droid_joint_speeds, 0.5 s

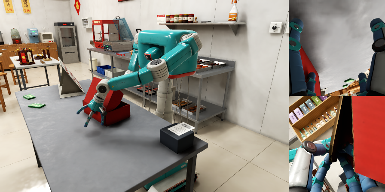R joints 15 4 -16 69 -37 66 -119, 457 -45 183, 27 77 57, 17 55 -82, 8, tips 0 -14 121, 9 0 123, 0 7 124, -14 0 122. L joints 66 26 -73 53 80 -47 -89, 630 112 55, 33 -33 -89, 62 79 -6, 126, tips 0 73 123, 73 0 123, 0 -72 124, -73 0 123. Torso joints 510. Base. Camera 913 1084 547, -52 -78 -35, -83 56 -1

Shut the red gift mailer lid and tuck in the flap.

[0.00, 0.00, 0.00, 0.00, 0.00, 0.00, 0.00, 0.35, 0.000, -0.071, 0.003, 0.111, 0.000, -0.013, 0.000, 0.081, -0.002, -0.103, 0.000, -0.008, 0.00, 0.00, 0.00, 0.00, 0.00, 0.00, 0.00, 0.00, 0.000, 0.000, 0.000, 0.000, 0.000, 0.000, 0.000, -0.002, -0.002, 0.000, 0.000, 0.000, 0.000, 0.000, 0.000, 0.000]
